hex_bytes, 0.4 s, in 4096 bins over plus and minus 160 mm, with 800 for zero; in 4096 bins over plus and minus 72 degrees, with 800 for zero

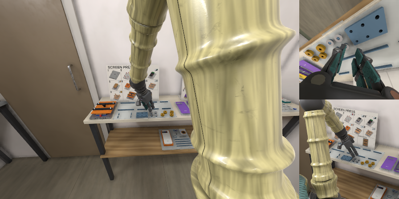R -2 382 591, 28 91 30, -72 0 70, 27. Base. Head -35 28. Camera 432, 0 48 88, 100 0 0

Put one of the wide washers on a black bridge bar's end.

79476986B7EA7E77CCC2E800800800800800
